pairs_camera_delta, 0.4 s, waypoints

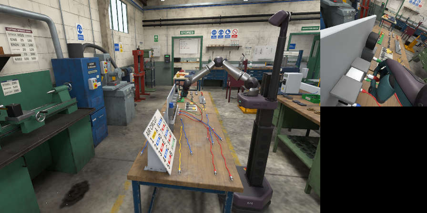R 224 -80 1883, -26 90 35, 20 -30 93, 1, tips 18 35 105, 19 57 107, 7 45 62, -10 43 56, -22 42 51. Base. Camera 709, -2 -95 -31

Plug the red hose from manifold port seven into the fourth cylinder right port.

position x=-3 y=+0 z=-1 rotation rx=+0.0 ry=-0.2 rz=-0.1 grip=-1 thumb thumb_x=+3 thumb_y=+22 thumb_z=-14 index index_x=+4 index_y=-22 index_z=-17 middle middle_x=+0 middle_y=+0 middle_z=+0 ring ring_x=+0 ring_y=+0 ring_z=-1 little little_x=+0 little_y=+0 little_z=+0 | base forward=+0 left=+0 turn_left=+0.0
